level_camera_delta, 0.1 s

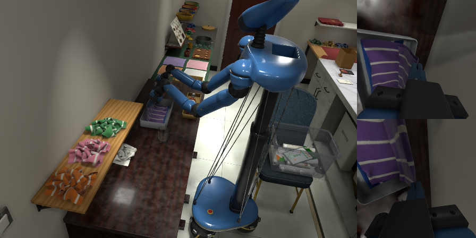R -110 1081 1956, -50 86 6, -86 -50 10, 3. L -142 1082 1703, -50 86 6, -86 -51 11, 3. Base. Camera 1247, 4 57 82, 100 -7 0

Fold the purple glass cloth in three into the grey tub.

R489510502500500499503 L489510502500500499497 B500500500
